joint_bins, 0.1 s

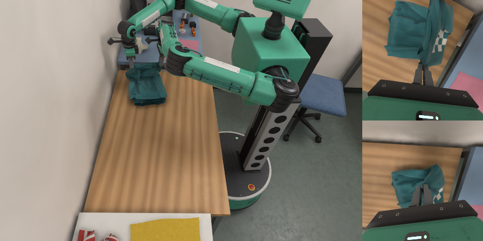R joints 99 39 -104 86 -83 82 37, 667 -235 170, 0 1 -100, 15 -99 -1, 7. L joints 98 -19 -101 71 93 -81 98, 506 -258 165, 16 4 -99, 15 -99 -1, 4. Torso joints 626. Base. Camera 538 876 999, -10 -64 -76, -99 9 5

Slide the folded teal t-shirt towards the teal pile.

132 129 130 127 130 133 127 16 131 127 132 125 130 124 126 0 128 128 128 128
